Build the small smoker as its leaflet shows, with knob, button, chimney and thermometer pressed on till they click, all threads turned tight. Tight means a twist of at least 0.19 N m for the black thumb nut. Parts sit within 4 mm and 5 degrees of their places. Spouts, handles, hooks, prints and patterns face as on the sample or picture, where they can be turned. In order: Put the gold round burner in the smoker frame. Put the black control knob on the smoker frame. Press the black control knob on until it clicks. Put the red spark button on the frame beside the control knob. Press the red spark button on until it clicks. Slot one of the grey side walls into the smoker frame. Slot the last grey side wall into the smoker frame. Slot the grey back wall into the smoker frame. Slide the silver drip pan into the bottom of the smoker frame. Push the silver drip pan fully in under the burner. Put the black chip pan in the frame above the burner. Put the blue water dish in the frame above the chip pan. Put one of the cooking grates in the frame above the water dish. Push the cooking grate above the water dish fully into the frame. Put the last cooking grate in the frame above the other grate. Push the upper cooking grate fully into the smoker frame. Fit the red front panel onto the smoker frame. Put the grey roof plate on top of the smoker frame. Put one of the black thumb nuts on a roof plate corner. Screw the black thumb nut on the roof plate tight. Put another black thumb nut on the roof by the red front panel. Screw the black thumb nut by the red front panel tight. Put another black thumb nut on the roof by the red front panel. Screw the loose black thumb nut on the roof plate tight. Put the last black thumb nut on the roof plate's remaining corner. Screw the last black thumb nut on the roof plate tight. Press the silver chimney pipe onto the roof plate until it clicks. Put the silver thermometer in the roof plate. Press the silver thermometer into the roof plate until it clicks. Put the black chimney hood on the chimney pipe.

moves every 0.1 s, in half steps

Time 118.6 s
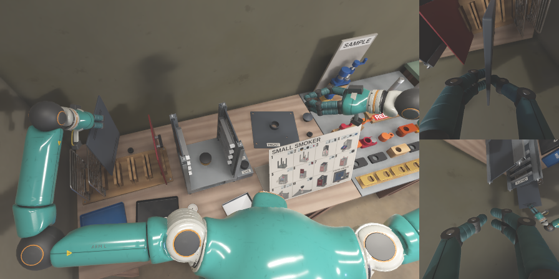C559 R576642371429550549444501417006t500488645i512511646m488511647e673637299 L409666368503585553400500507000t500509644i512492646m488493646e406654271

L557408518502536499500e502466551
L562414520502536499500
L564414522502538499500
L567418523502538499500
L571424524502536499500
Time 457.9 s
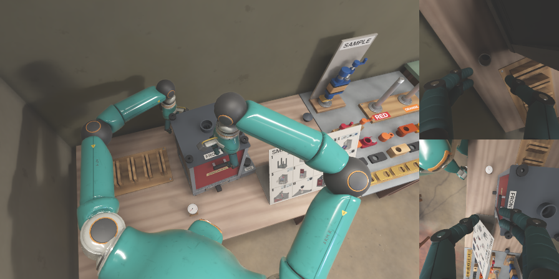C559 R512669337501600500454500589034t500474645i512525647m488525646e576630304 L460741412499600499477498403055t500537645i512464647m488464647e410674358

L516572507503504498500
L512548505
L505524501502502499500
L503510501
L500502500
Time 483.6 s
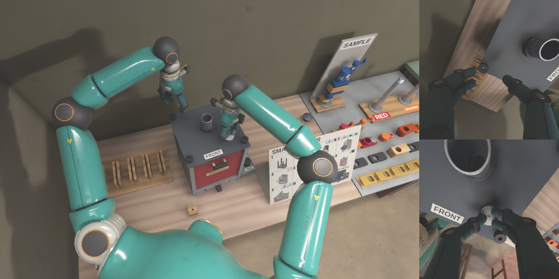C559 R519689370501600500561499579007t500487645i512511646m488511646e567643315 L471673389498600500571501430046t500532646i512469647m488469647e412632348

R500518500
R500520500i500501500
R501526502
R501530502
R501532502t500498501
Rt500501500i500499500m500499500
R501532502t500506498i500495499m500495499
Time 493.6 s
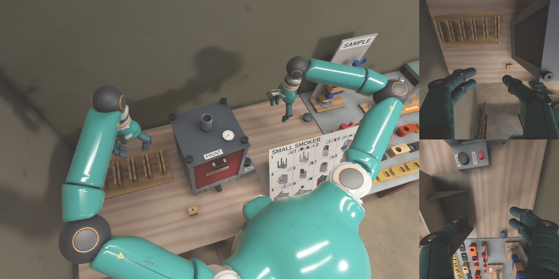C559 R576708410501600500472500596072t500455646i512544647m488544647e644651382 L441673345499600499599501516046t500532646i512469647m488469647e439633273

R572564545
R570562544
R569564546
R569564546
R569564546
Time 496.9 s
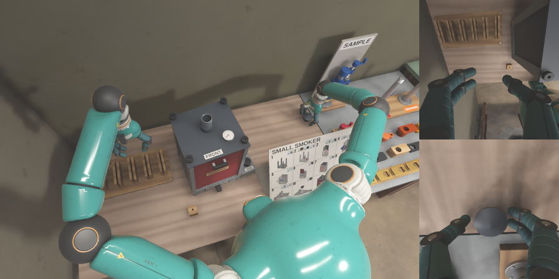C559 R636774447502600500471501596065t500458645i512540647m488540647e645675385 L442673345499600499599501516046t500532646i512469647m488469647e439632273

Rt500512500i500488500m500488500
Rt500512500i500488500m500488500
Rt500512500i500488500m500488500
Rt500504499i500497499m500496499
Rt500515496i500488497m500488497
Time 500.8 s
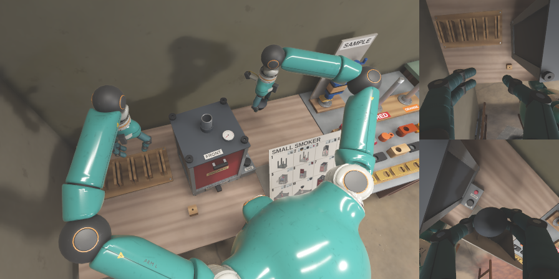C559 R548691404501600500557499582034t500475645i512525646m488526646e620644390 L441673345499600499599501516046t500532646i512469647m488469647e439633273

R417450455499522502500e420472504
R415452454499522502500e420470498
R413454455500522500500
R413456455500524500500
R410460456500524500500
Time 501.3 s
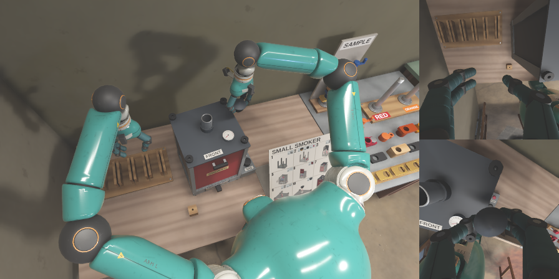C559 R524678392501600500573499568034t500475645i512525646m488526646e597637389 L442673345499600499599501516046t500532646i512469647m488469647e439633273

R408464455500522500500
R409474458500520500500
R413484464500520500500
R431494474499516502500
R453500484501510503500e459490478
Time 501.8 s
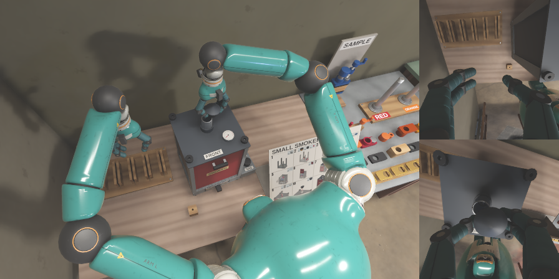C559 R501672382501600500584499554034t500475645i512525646m488526646e573633382 L441673345499600499599501516046t500532646i512469647m488469647e439633273

R476502494502506501500e478492486
R492500499
hold
hold
hold
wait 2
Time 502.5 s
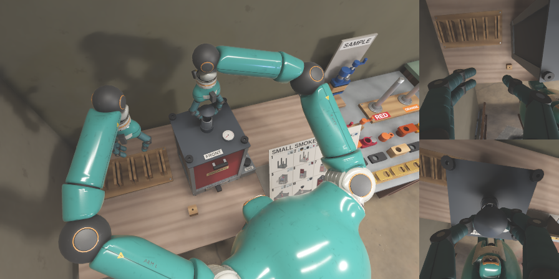C559 R498673381501600501586499551034t500475645i512525646m488526646e571632380 L441673345499600499599501516046t500532646i512469647m488469647e439633273

R497504501495500496500
R497508501491500490500e475504491
R497512501489500484500e470500485
R498510499489498484500e470500483
R498510499493498490500e479500489
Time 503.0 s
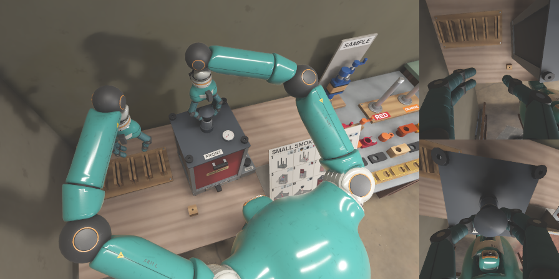C559 R498675381510599494585495552034t500475645i512525646m488526646e565633378 L441674345499600499599501516046t500532646i512469647m488469647e439633273

R497510501497500497500e492496492
R498514504e495498498
R498504505e495494496
R498504505504500502500e503496499
R497498501507500505500e509490500
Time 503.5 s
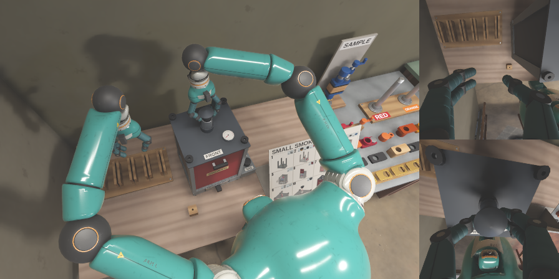C559 R498677382512599492585494552034t500475645i512525646m488526646e564632376 L441673345499600499599501516046t500532646i512469647m488469647e439632273

R500506500508500506500
R501506498508500506500
R501504498508500506500
R502502496508500506500
R501500498507500503500
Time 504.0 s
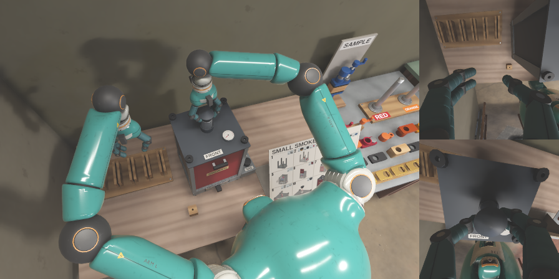C559 R498678381507600501585494552034t500475645i512525646m488526646e568630377 L442673345499600499599501516046t500532646i512469647m488469647e439633273

R500500500
hold
hold
hold
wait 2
R501504498502500501500
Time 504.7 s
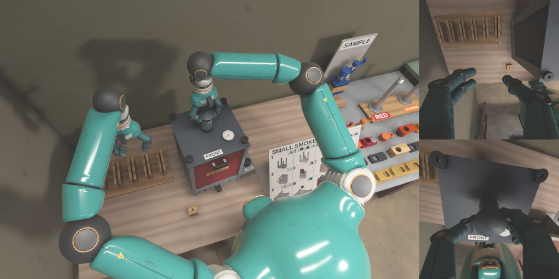C559 R498678381506600502585494552034t500475645i512525646m488526646e568629377 L441673345499600499599501516046t500533646i512469647m488469647e439633273

R501508498503500503500
hold
R500504500502500501500
hold
hold
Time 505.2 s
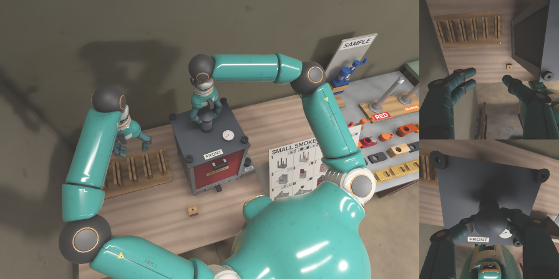C559 R498679381505600504585494552034t500475645i512525646m488526646e569629378 L441673345499600499599501516046t500532646i512469647m488469647e439633273

hold
Rt500509498i500492498m500492498
Rt500499500i500499500m500499500
Rt500499500i500501500m500501500
Rt500498500i500503500m500503500
Rt500497500i500504500m500504500
Rt500492500i500508500m500508500
Rt500486500i500513500m500513500
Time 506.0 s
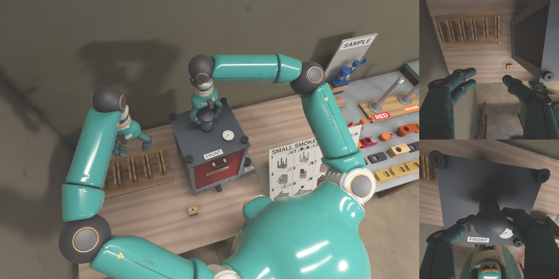C559 R498680381505600504585494552048t500467645i512532646m488533647e569629378 L441673345499600499599501516046t500532646i512469647m488469647e439633273

hold
hold
hold
Ri500502500
hold
R500490500
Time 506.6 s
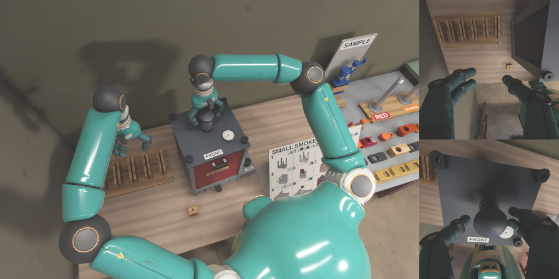C559 R498680381505600504585494552067t500458645i512541646m488541646e569629378 L441673345499600499599501516046t500532646i512469647m488469647e439633273

R501470498
R501448498
R500428500
R509422500t500492500i500508500m500508500e499464471
R529428499t500491500i500509500m500509500e520454474
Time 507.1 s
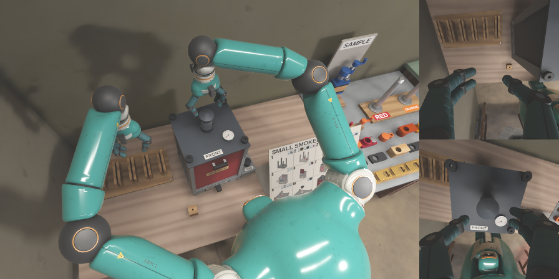C559 R499663381505600504585494552075t500454645i512546647m488545647e568624373 L441673345499600499599501516046t500532646i512469647m488469647e439633273

R553444499e547462492
R572468499e570476511
R583480499
R586486498
R573486497
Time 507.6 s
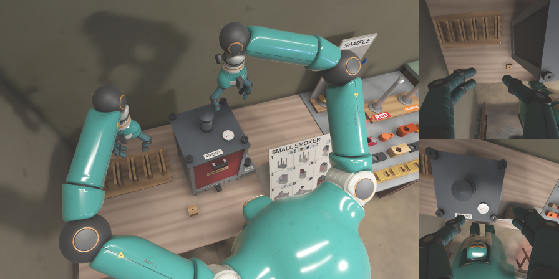C559 R519655381504600504586494551084t500449645i512550646m488550647e587617375 L442673345499600499599501516046t500532646i512469647m488469647e439633273

R554490497
R533494499
R515498500
hold
R500500500
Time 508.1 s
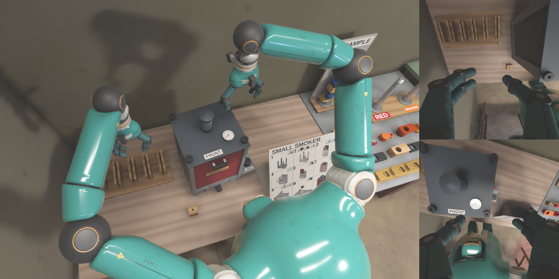C559 R525654380505600504586494551084t500449645i512550646m488550646e594617376 L441673345499600499599501516046t500532646i512469647m488469647e439633273

hold
hold
hold
hold
hold
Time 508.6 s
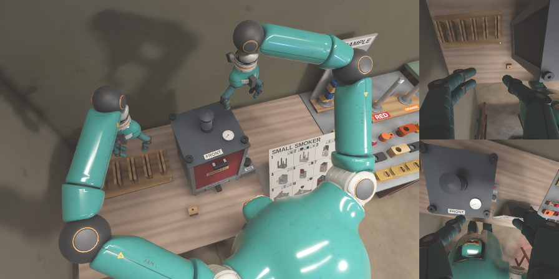C559 R525654380505600504586494551084t500449645i512550646m488550646e594617376 L441673345499600499599501516046t500532646i512469647m488469647e439633273

done
